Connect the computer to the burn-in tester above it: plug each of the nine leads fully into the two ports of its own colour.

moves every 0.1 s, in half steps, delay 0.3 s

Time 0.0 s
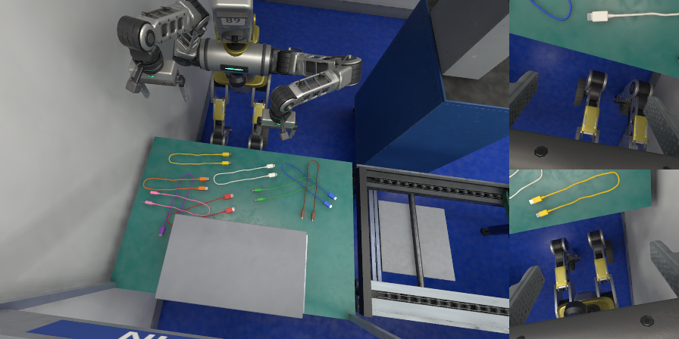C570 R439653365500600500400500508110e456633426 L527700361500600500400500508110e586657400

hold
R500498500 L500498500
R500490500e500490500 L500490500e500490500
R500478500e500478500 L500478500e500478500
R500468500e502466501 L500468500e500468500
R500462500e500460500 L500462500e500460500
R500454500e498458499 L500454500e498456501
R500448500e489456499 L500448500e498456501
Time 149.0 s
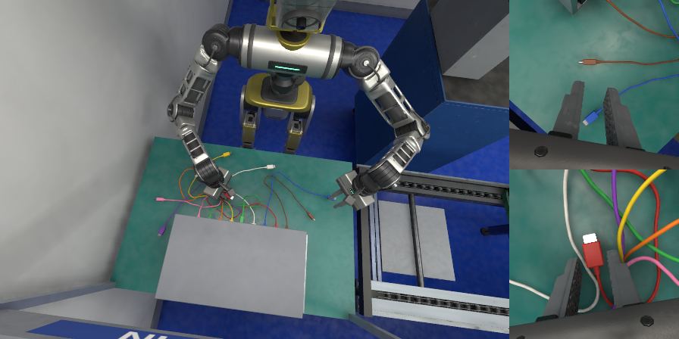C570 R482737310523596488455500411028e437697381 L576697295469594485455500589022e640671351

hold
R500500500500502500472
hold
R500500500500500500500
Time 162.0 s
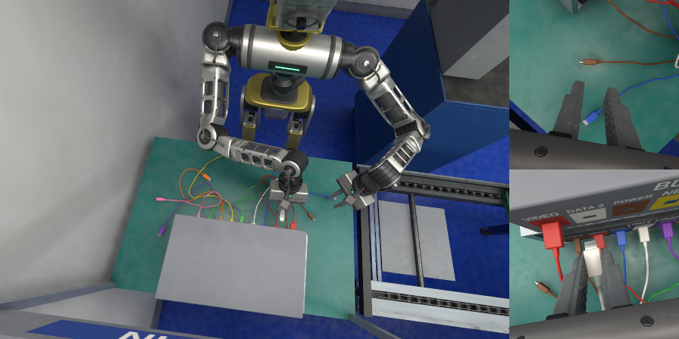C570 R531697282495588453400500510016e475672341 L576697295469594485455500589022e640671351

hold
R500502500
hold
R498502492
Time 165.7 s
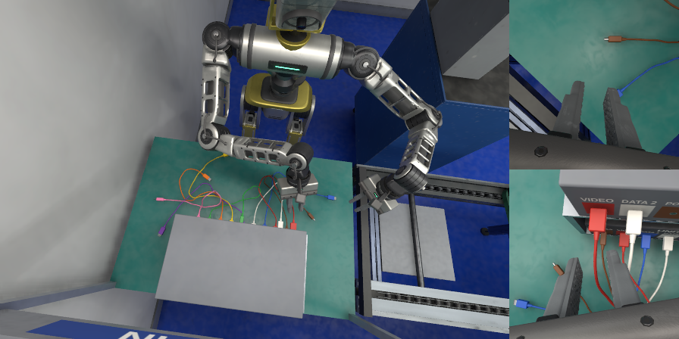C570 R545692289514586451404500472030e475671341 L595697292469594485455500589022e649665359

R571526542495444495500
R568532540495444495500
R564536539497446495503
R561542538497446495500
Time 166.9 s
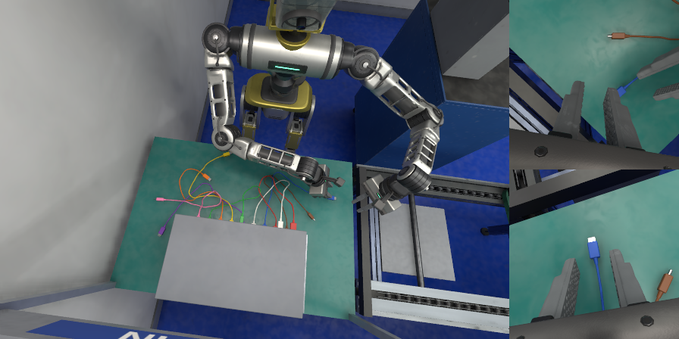C570 R583722311561579489483500401033e485683348 L596697292469594485455500589022e649665359

R504526499
R500512500
hold
hold
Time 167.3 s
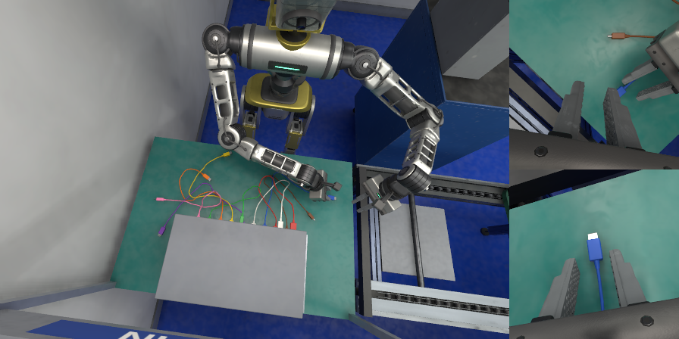C570 R585733311561579490484500401033e488685350 L596697292469594485455500589022e649665359

hold
R510508497500502500500
R517520495498504501500
R522526498498504501500
R518524497
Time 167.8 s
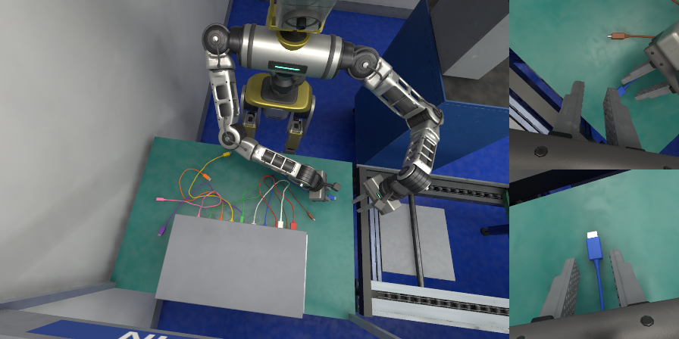C570 R585733311561579489483500401033e489686351 L596697292469594485455500589022e649665359

R516518498499502498500
R510514499
R506508498
hold
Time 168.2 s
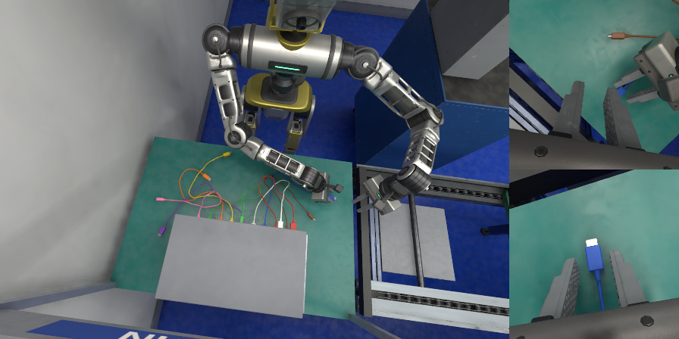C570 R590738310561579487481499402033e494686352 L596697292469594485455500589022e649665359

hold
R500500500500500500467
hold
hold
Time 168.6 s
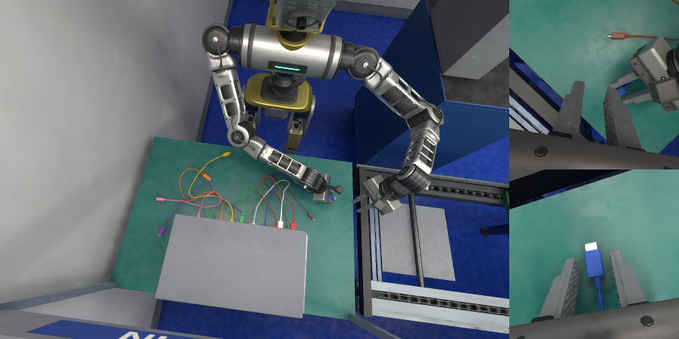C570 R591740310561578487480499402033e496686353 L596697292469594485455500589022e649665359

hold
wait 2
R500480500
R498458501
R496434499
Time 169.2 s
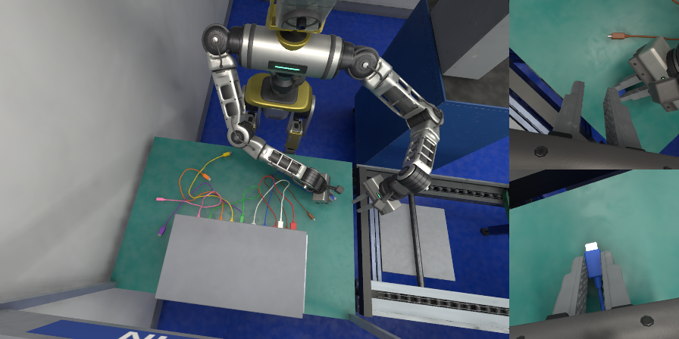C570 R591740310561578487480499402016e496686353 L596697292469594485455500589022e649665359

R491416498
R484402496
R474400496500502500500e467466469
R459404492500510500500
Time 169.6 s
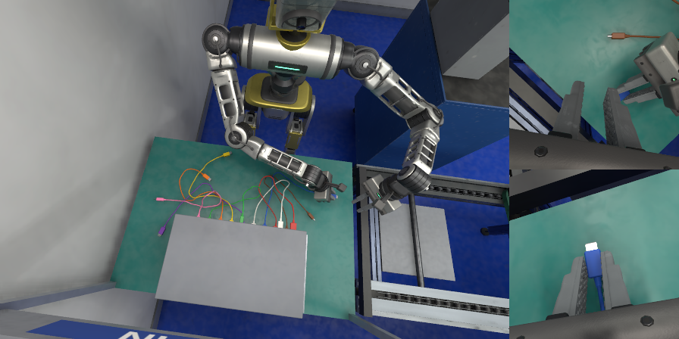C570 R590729310561578487480499402016e492683349 L596697292469594485455500589022e649665359

R443412488500520500500
R428426484500532500500
R416438480500542500500
R407450476502546499500
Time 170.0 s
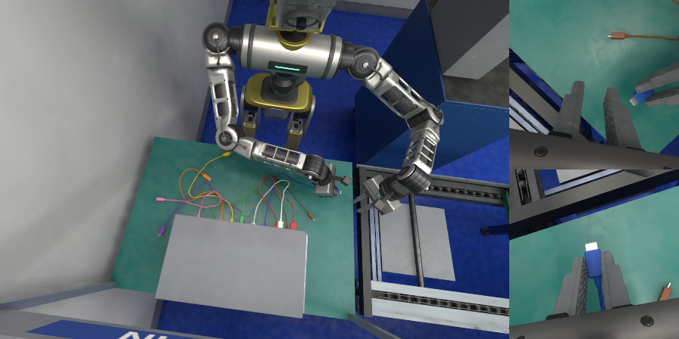C570 R583708308560578483475499403016e482677344 L596697292469594485455500589022e649665359

R401460476502546501500
R396468475501546502500
R395476476500546500500
R393482476502546499500
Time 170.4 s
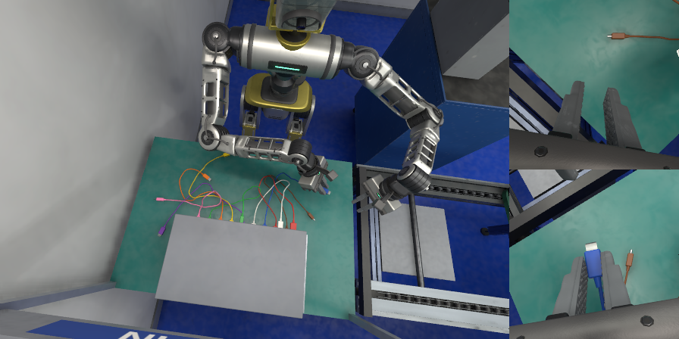C570 R567696305554578468451499413016e472676343 L596697292469594485455500589022e649665359

R391486477502546499500
R391490477500546500500
R389494477501546502500e445496518
R389498477501546502500e447494520
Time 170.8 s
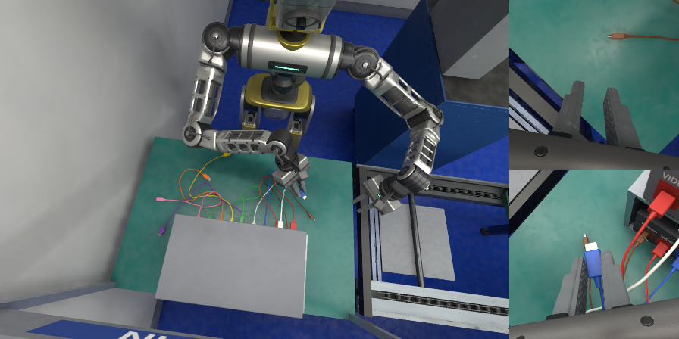C570 R541689299539578451422500438016e456676347 L596697292469594485455500589022e649665359

R389500477500546500500e451498525
R391508477500548500500e456502528
R393514476500546500500
R400524474500544500500
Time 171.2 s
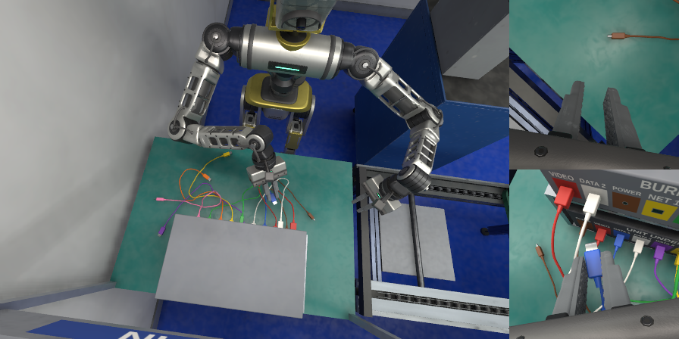C570 R520688295522578442407500464016e447676350 L596697292469594485455500589022e649666359

R412534473500540500500
R442536476500528500500
R470532481500514500500
R489518488
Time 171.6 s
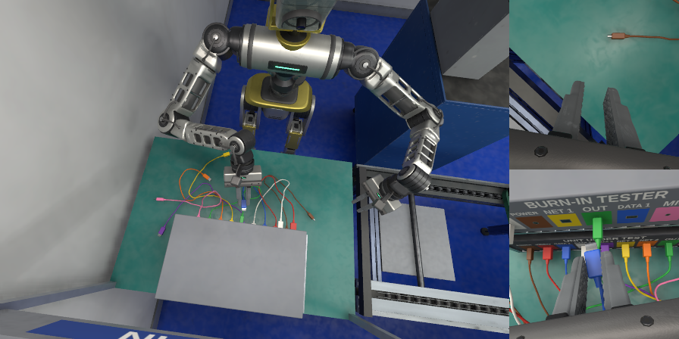C570 R495692289499578438400500502016e437677358 L596697292469594485455500589022e649665359

hold
hold
hold
hold
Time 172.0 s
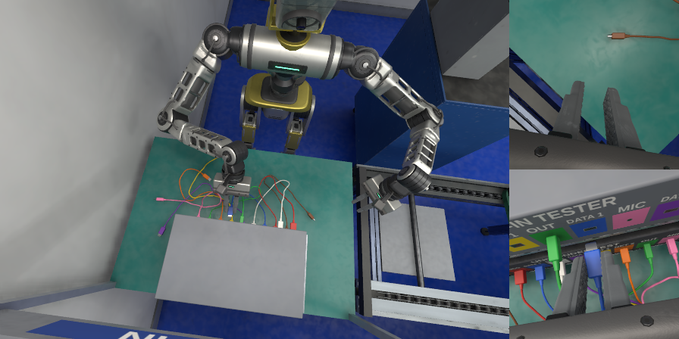C570 R488697286493578438401500512016e437679359 L596697292469594485455500589022e649665359

hold
hold
R500500492501500502500
R496500485
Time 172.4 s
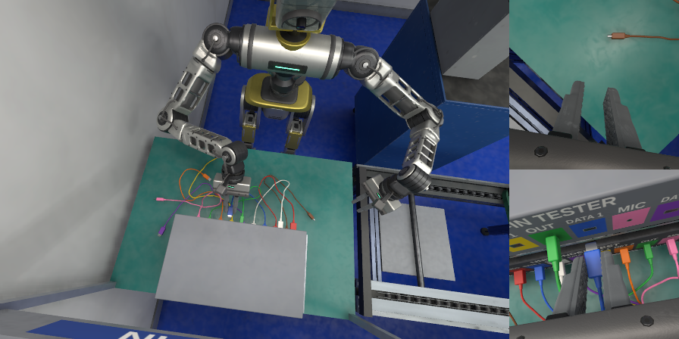C570 R488697286493578438401500511016e437679359 L596697292469594485455500589022e649665359

R495500483
R498498484
R498498486
R498500486
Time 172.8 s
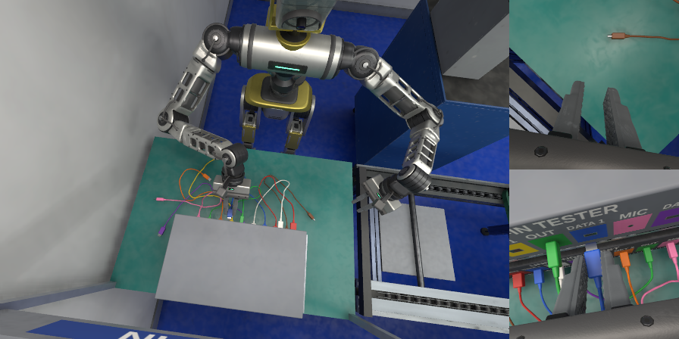C570 R488698283493579439401499511016e437678358 L596697292469594485455500589022e649665359

R498500484
R498500478
R499500473
R498500469 L499502498
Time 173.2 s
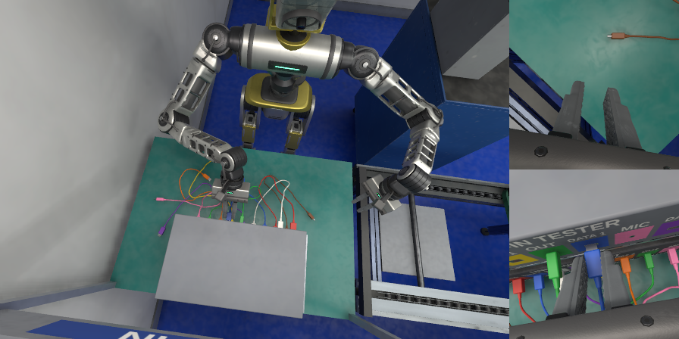C570 R487697281492579439401499511016e438678357 L596697292469594485455500589022e649665359

R497500474496500499500
R498500476
R498500486
R501500496
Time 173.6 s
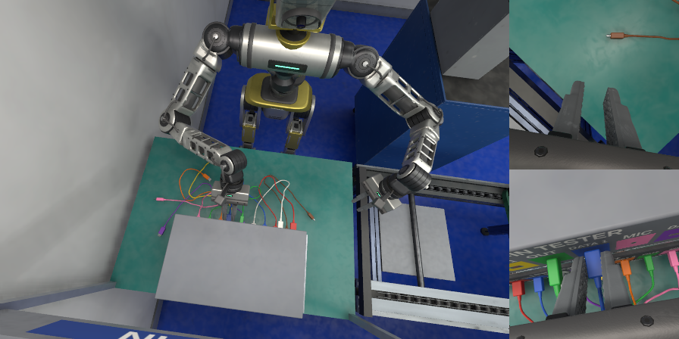C570 R487697280492580441401499511016e439677356 L596697293469594484455500589022e649665359

R501500502
R502500506
hold
hold
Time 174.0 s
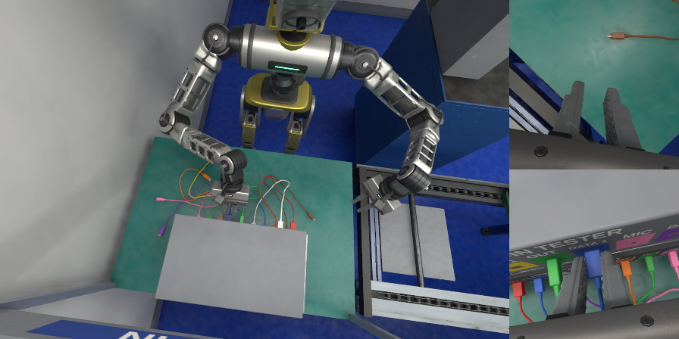C570 R487697280492579439401499512016e439678357 L596697292469594485455500589022e649665359

R503498505500500500511
hold
hold
hold
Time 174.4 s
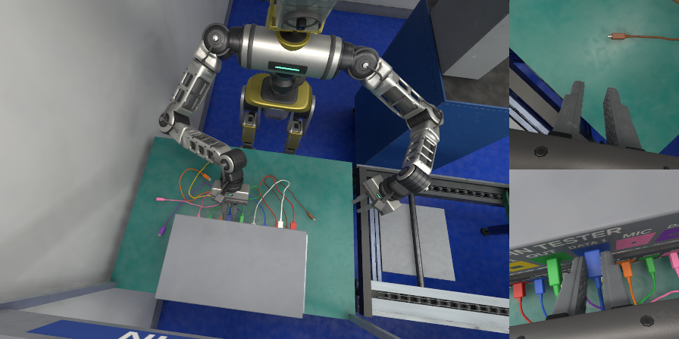C570 R487697280493578438401500511027e438678357 L596697292469594485455500589022e649665359

R499498502 L498502501500496500500
R498484515e490490501 L492506500501486498500
R494470533500502500500 L483512498503472495500
R474468550500514500500 L472518497505458495500
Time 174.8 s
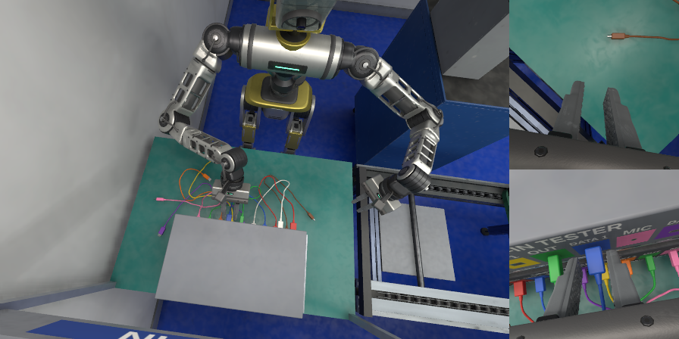C570 R488697281493578438401500512027e438678357 L596697292469594484454500589022e649665359

R449474565500528500500 L466522496504446493503
R426492567498534501500 L464524495506442492500
R413510564498536501500 L464524495507442494500
R412520558498536501500 L462524497507442496500
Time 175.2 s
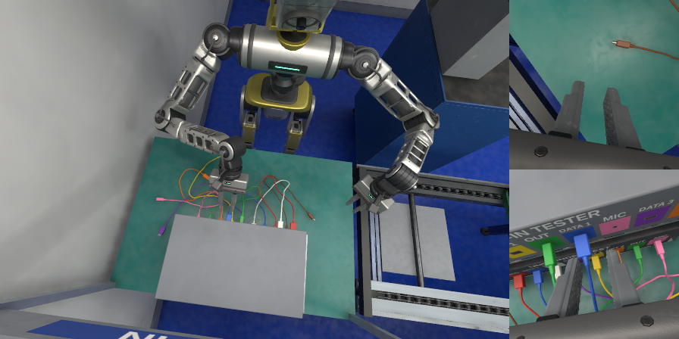C570 R482691291486578439402500522027e433676360 L590701291479596480430500572022e646669356

R416522553498534501500e455498557 L465524499507442496500
R434520542498528501500 L465526499508442498500
R452514529499520502500 L465528501510442497500
R475506515501510502500 L467530500510442499500
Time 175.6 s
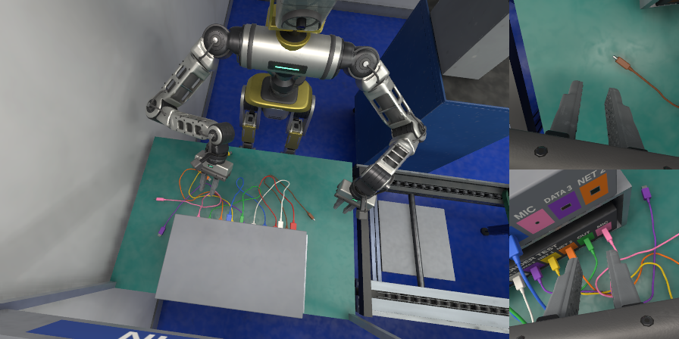C570 R464694304471577443411500546027e424677373 L583706291492597478407500536025e637675350

R493502504 L467530500508442500503e457516476
L467532500508442500500e469500475
L469534500509442502500e470502479
L473536501509442504500
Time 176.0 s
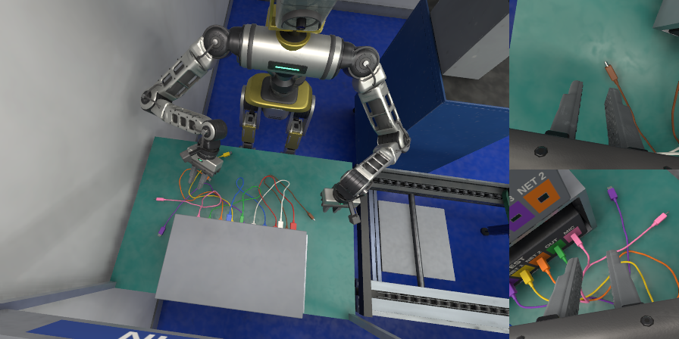C570 R457696308465576445416500554027e421677377 L575713291501599484400500493028e627681344

L478540502507444504500
L482550501505452505500
L485556500505464503500
L492552500502482501500
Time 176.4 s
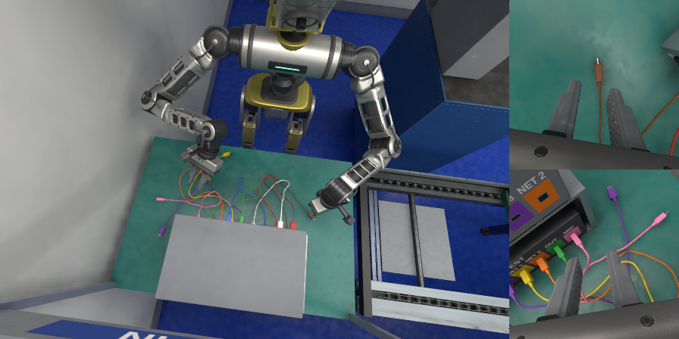C570 R457696308465576446416500554027e421677377 L569721291505600492412500452028e619683341

L498540499
L500522500
L500506500500500500500
hold
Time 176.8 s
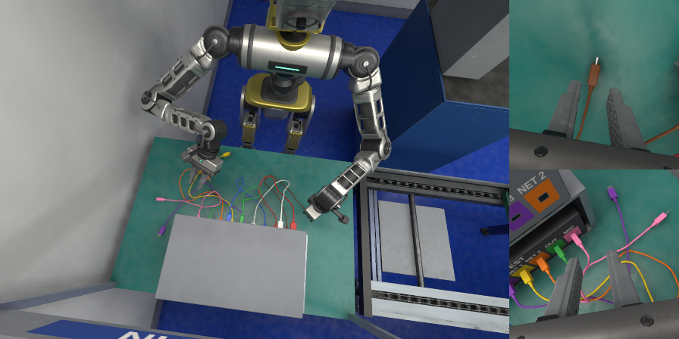C570 R458696308465576446416500554027e421677377 L567731291505600495422500438028e616688343

hold
L501514498506498500500
L503528497512496499500
L503532497514496498500
L501530498512498497500
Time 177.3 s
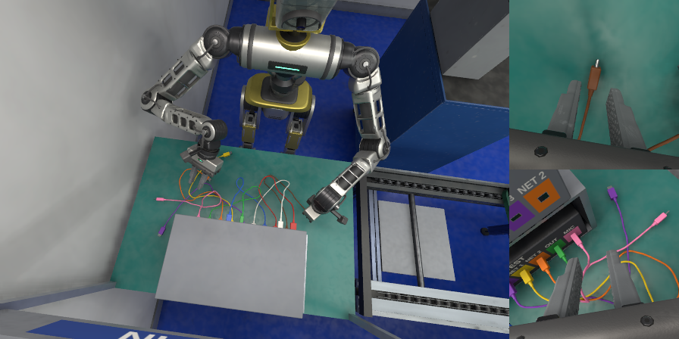C570 R458696308465576446416500554027e421677377 L567733291505600495422501438028e615688343

L501526498
L502518499502500499500
L502510501
hold
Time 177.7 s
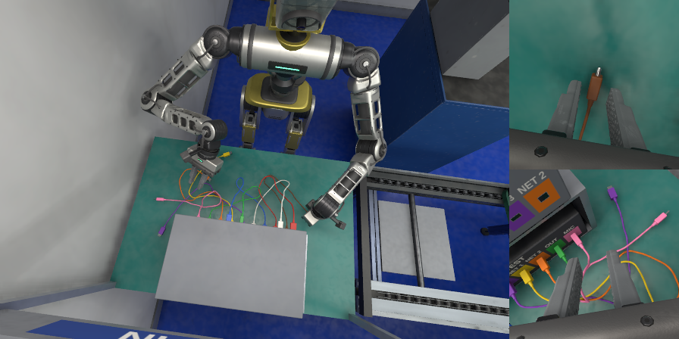C570 R458696308465576446416500554027e421677377 L568739290506600504423507436028e612689342

L500500500
L500498500500500500472
hold
L500500500
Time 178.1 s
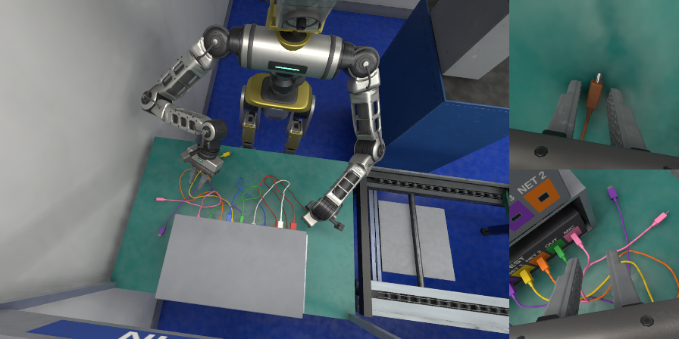C570 R458696308465576446416500554027e421677377 L568741290506600505423508436028e611689342

hold
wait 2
L500480500
L498458501
L496432499
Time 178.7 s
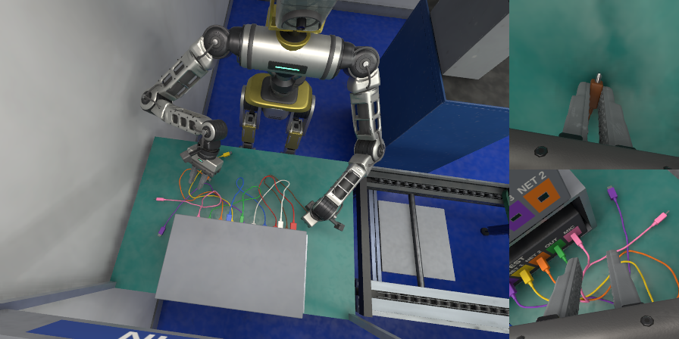C570 R458696308465576446416500554027e421677377 L568741290506600505423508436011e611689342

L494414500e510464475
L487400497500504500500e517442463
L479400499500512500500e516428457
L467404498498524501500e505422455
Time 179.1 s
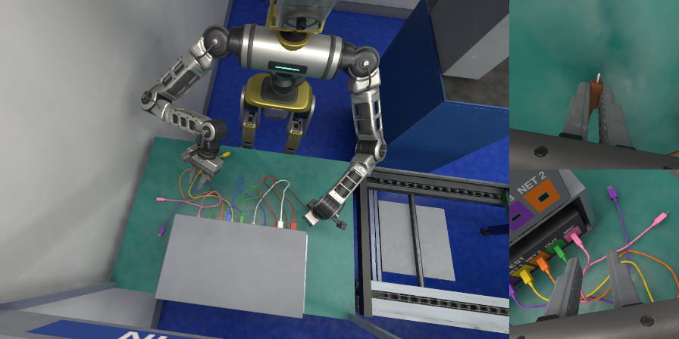C570 R458696308465576446416500554027e421677377 L567730290506600505423508436011e613685339

L456408497496534501500e495418456
L439416495497540503500e478418456
L426428494497542503500e464416458
L416442495497540503500e451424463
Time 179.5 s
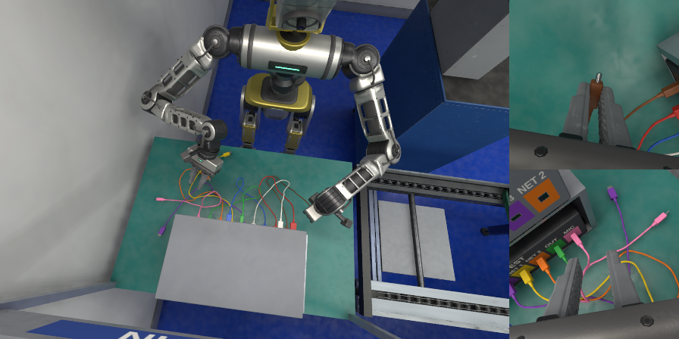C570 R458696308465576446416500554027e421677377 L562709290506600502416507447011e614668329

L407454493495540503500e439440470
L400470491495540503500e426460478
L400486489495540503500
L407510485497538505500
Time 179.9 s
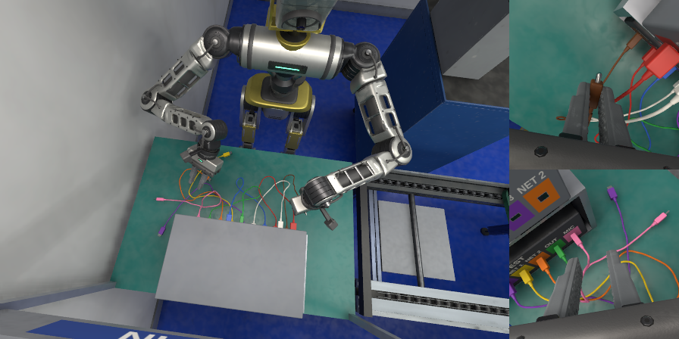C570 R458696308465576446416500554027e421677377 L545694289505600498403504475011e603652321

L423530481497536505500
L451538480497524503500
L479534481497512503500
L493520489
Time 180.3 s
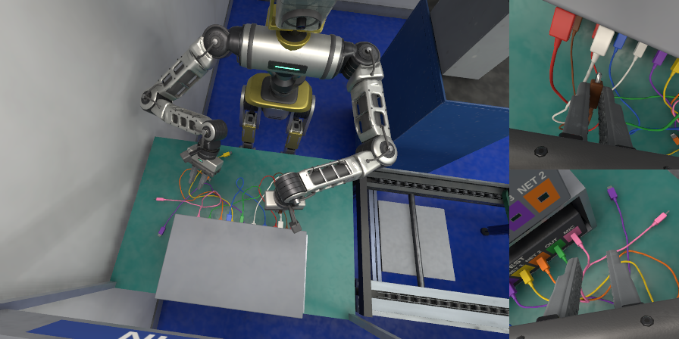C570 R458696308465576446416500554027e421677377 L524693286501600495400501504011e587650319

L499508496
hold
hold
hold
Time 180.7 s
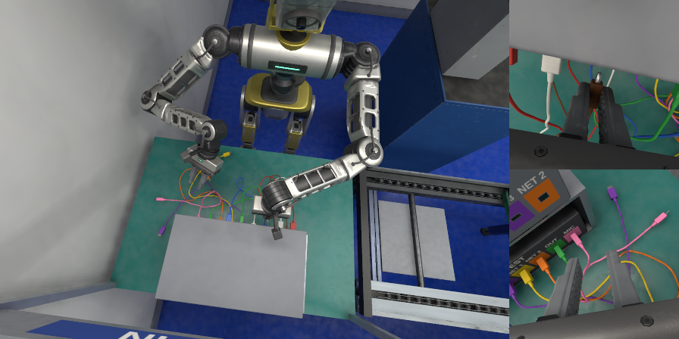C570 R458696308465576446416500554027e421677377 L520699283499600493401500513011e584652320

L501500489506500498500
L501500481510500497500
L499500480
L498500484
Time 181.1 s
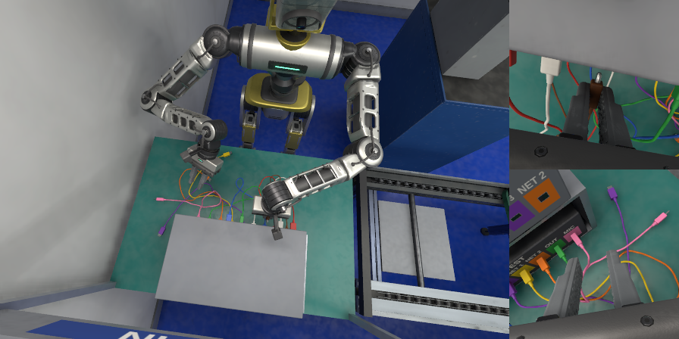C570 R458696308465576446416500554027e421677377 L520699282499600494401500512011e583652320

R500500500 L498498486
L498498486
L497498482
L498500476
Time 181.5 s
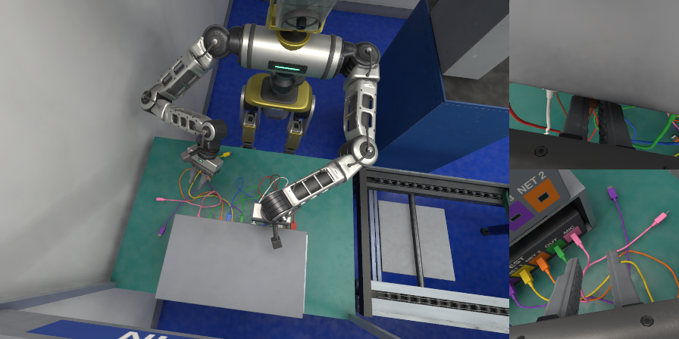C570 R458696308465576446416500554027e421677377 L520699278500600497401500512011e579651320

L499500471
L498500469
hold
hold
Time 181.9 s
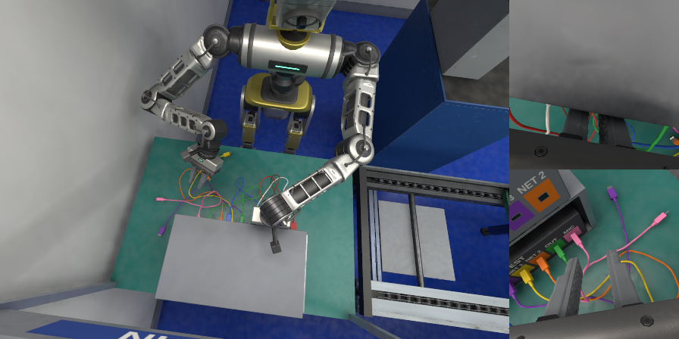C570 R458696308465576445416500554027e421677377 L519699276500600500401500513011e575650320

L500502484
L500502494
L502502499
L501502504
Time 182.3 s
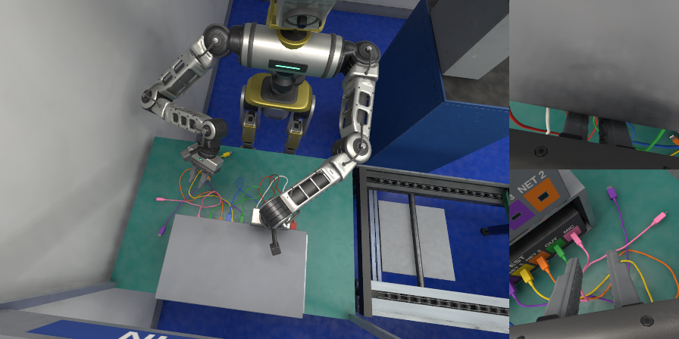C570 R458696308465576445416500554027e421677377 L519699276501600500401501512011e575650321

hold
hold
L501500504502500499511
hold
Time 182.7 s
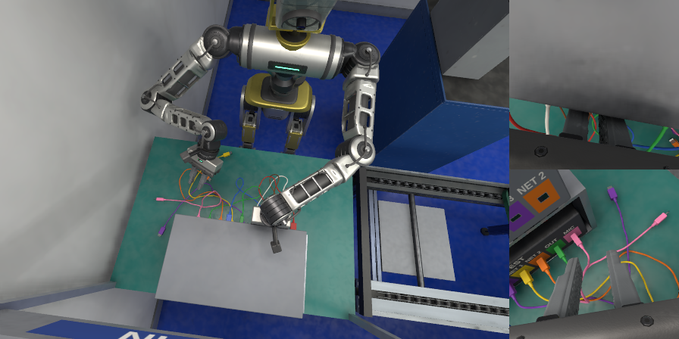C570 R457696308465576446416500554027e421677377 L519699276500600497401500512011e578651320

L501496502
L506478509
L515460519498504501500e533478493
L536458536494518502500e569486495
